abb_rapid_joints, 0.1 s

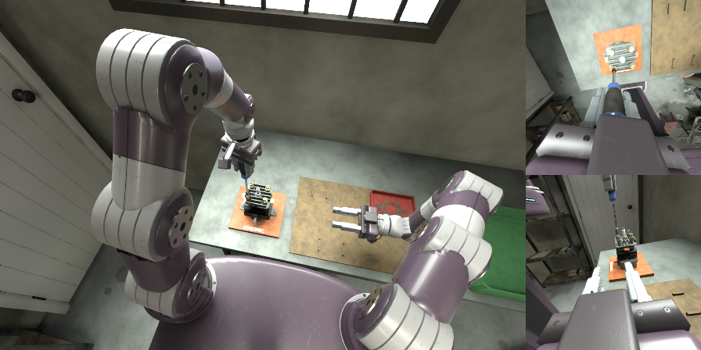R joints 31 84 3 91 -121 -87 1, 373 -152 979, 0 100 -8, 100 0 1, 40. L joints -6 16 12 115 1 38 -15, 397 152 1133, -2 -1 -100, -34 -94 1, 31. Torso joints 855. Base. Camera 11 13 1718, 54 11 -84, 21 -98 0
T_ROB_R: MoveAbsJ [30.7,84.1,3.1,90.7,-120.8,-86.6,1.4], vmax, fine, tool0;
T_ROB_R: g_MoveTo 40.1;
T_ROB_L: MoveAbsJ [-5.9,16.3,12.5,114.5,0.8,37.7,-14.9], vmax, fine, tool0;
T_ROB_L: g_MoveTo 30.8;
Set_torso [854.7];
Set_base [0.0,0.0,0.0];

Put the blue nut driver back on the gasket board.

T_ROB_R: MoveAbsJ [30.6,84.1,3.1,90.6,-120.8,-86.6,1.5], vmax, fine, tool0;
T_ROB_L: MoveAbsJ [-5.9,16.7,12.4,114.0,0.8,38.4,-19.4], vmax, fine, tool0;
T_ROB_L: g_MoveTo 0.0;
Set_base [0.1,-0.1,0.0];
